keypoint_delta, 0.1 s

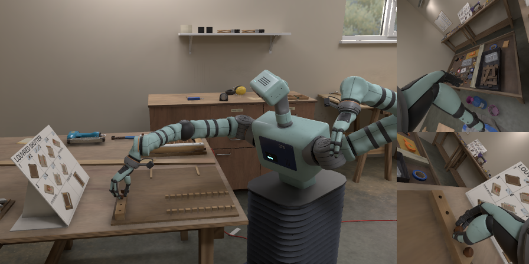R -295 588 1171, 0 100 0, -84 0 -54, 12, tips 13 27 105, 21 51 106, 5 52 105. L 426 339 982, 0 100 1, 53 0 84, 81, tips 13 10 103, 18 -89 104, 3 -90 105. Base. Camera 1441, 0 28 96, 100 0 0

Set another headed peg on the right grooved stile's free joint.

R500500500490500494510500506t500504500i500495500m500496500 L500500500500500500500500500 B500500500
